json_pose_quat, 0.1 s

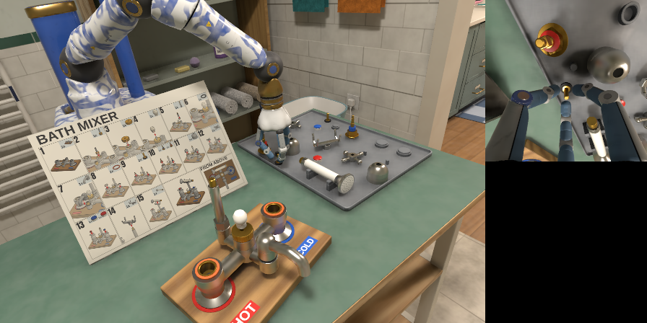R 459 356 36, 3 0 -100, 77 64 3, 23, tips 0 -20 147, 17 10 146, -17 10 146. Base. Camera 1068 -121 498, -74 43 -52, 57 81 -13
{"arm": {"position": [0.459, 0.356, 0.036], "rotation": [0.015, 0.425, 0.905, 0.008], "gripper": 0.023, "thumb": [0.000, -0.020, 0.147], "index": [0.017, 0.010, 0.146], "middle": [-0.017, 0.010, 0.146]}, "base": [0.000, 0.000, 0.000]}

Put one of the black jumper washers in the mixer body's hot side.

{"arm": {"gripper": 0.015, "thumb": [0.000, -0.014, 0.147], "index": [0.013, 0.008, 0.146], "middle": [-0.013, 0.008, 0.146]}}
